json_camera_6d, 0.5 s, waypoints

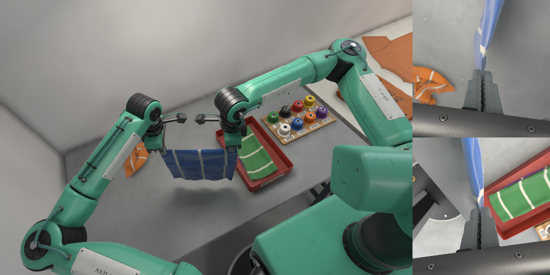R 85 33 758, 9 58 81, -4 -81 58, 2. L -148 45 771, 9 58 81, 3 81 -59, 2. Base. Camera 957, -9 -59 -80
{"right": {"position": [0.085, 0.033, 0.758], "rotation": [-0.995, 0.088, 0.050, -0.043, -0.812, 0.581], "gripper": 0.002}, "left": {"position": [-0.148, 0.045, 0.771], "rotation": [0.996, -0.075, -0.054, 0.029, 0.809, -0.588], "gripper": 0.002}, "base": [0.000, 0.000, 0.000]}

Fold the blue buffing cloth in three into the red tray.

{"right": {"position": [0.094, 0.038, 0.740], "rotation": [-0.957, -0.170, 0.237, 0.274, -0.798, 0.536], "gripper": 0.000}, "left": {"position": [-0.128, -0.009, 0.795], "rotation": [0.955, 0.181, -0.235, -0.283, 0.793, -0.539], "gripper": 0.000}, "base": [0.000, 0.000, 0.000]}
